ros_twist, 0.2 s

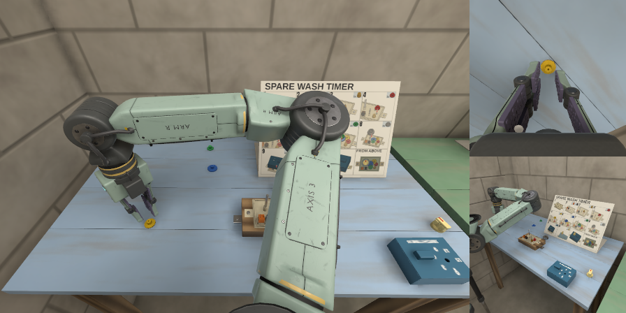R 418 334 63, 0 -1 -100, -92 38 0, 21. Base. Camera 236 30 478, 71 26 -65, 35 -94 0

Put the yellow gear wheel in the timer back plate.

twist: {linear: {x: -0.008, y: 0.014, z: -0.058}, angular: {x: -0.01, y: 0.02, z: 0.10}}
gripper: {position: 0.021}
cmd_vel: {linear: {x: 0.000, y: 0.000}, angular: {z: 0.00}}
